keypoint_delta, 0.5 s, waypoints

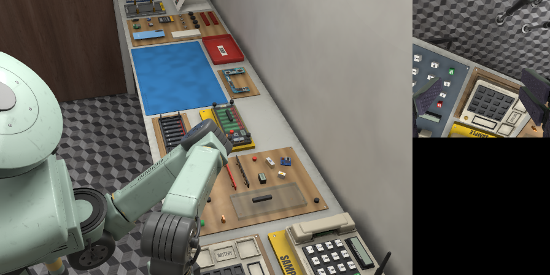R -55 759 350, 0 100 0, -61 0 79, 105. Base. Camera 1783, 0 67 75, 100 0 0

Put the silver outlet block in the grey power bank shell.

R547515599486499592514499410 B500500500
